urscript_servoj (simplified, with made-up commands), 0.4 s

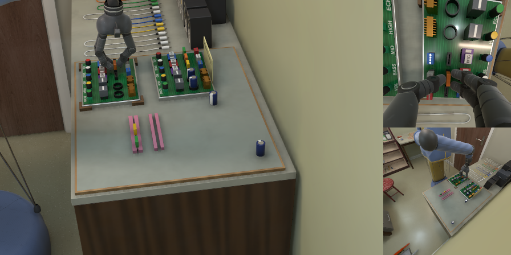R joints 108 10 -110 111 -68 14 1, 605 98 60, -7 -1 -100, -98 -16 7, 10, tips 0 -14 175, 15 18 178, -15 18 177. Torso joints 607. Base. Camera 878 -1715 1112, -1 81 -59, 100 0 -3
servoj([1.8823, 0.1758, -1.9279, 1.9454, -1.1862, 0.2432, 0.0148])
rq_move(239)
set_thumb([0.000, -0.014, 0.175])
set_index([0.015, 0.018, 0.178])
set_middle([-0.015, 0.018, 0.177])
set_torso([0.607])
set_base([0.000, 0.000, 0.0000])

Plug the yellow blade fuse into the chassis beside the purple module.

servoj([1.8955, 0.1795, -1.9218, 1.9503, -1.1895, 0.2563, 0.0169])
rq_move(231)
set_thumb([0.000, -0.018, 0.176])
set_index([0.015, 0.019, 0.177])
set_middle([-0.015, 0.018, 0.178])
set_torso([0.608])
set_base([0.000, 0.000, -0.0001])
